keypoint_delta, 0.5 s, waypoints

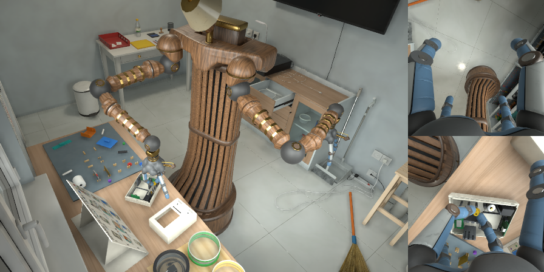R -207 1208 1102, -1 100 1, -80 0 -60, 9, tips 0 -14 179, 139 0 163, 0 15 179, -138 0 164. L 750 1068 1276, 0 100 0, 23 0 -97, 195, tips 0 110 179, 110 0 179, 0 -110 179, -110 0 179. Base. Camera 1279, 4 62 79, 100 -6 0

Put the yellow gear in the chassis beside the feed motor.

R498503499497500500507501501t500502500i500500500m500497499r495500496 L499500501499499499503499500 B500500500
